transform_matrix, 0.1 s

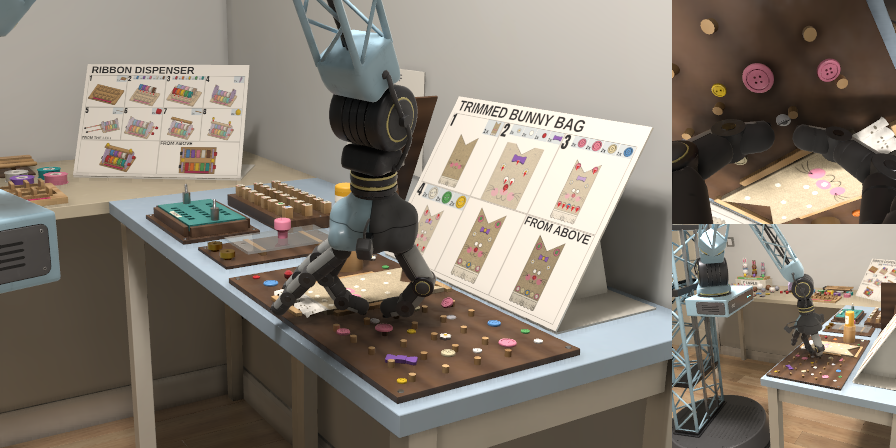R 568 -208 13, 12 11 -99, -59 81 1, 15, tips 0 -20 158, 30 124 157, 0 18 160, -30 125 157. Base. Camera -202 -1001 426, 64 72 -26, 75 -66 0
matrix: -0.800 -0.587 0.123 0.568 -0.578 0.809 0.106 -0.208 -0.162 0.014 -0.987 0.013; gripper: 0.015; thumb: 0.000 -0.020 0.158; index: 0.030 0.124 0.157; middle: 0.000 0.018 0.160; ring: -0.030 0.125 0.157
base: 0.000 0.000 0.000

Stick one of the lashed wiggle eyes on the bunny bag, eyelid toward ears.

matrix: -0.801 -0.586 0.123 0.567 -0.577 0.810 0.105 -0.208 -0.161 0.014 -0.987 0.010; index: 0.030 0.125 0.157; ring: -0.030 0.125 0.156
